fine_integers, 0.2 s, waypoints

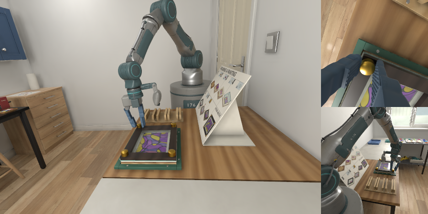R 549 -280 50, -1 8 -100, -14 99 8, 24. Base. Camera 1190 -93 352, -94 -13 -32, -11 99 -8
54949,-27964,5048,2165,-31277,-1224,2352,0,0,0

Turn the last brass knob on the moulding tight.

55481,-27989,4993,-5916,-31055,-1368,0,14,-2,0
